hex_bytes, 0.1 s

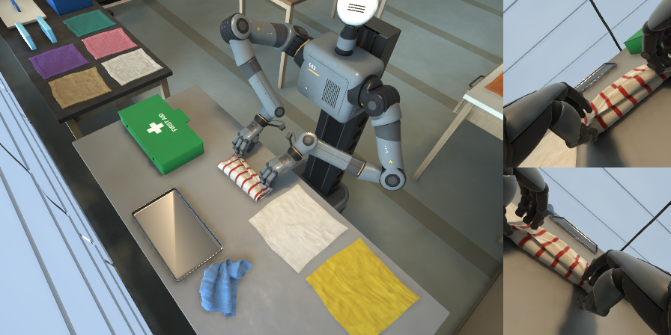R 0 1062 894, -24 95 -21, -72 -32 -62, 30, tips 16 24 123, 26 70 124, 6 70 125, -15 70 121. L 95 1052 742, -32 92 -21, 75 38 53, 30, tips 17 -23 124, 26 -70 125, 6 -71 125, -15 -70 121. Base. Camera 1106, 2 80 60, 100 -3 0

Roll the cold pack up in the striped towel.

78581A7A085480A7F5B0C80080080080080080080080080080080080082A7FC7D97B48077F4AF9800800800800800800800800800800800800800800800
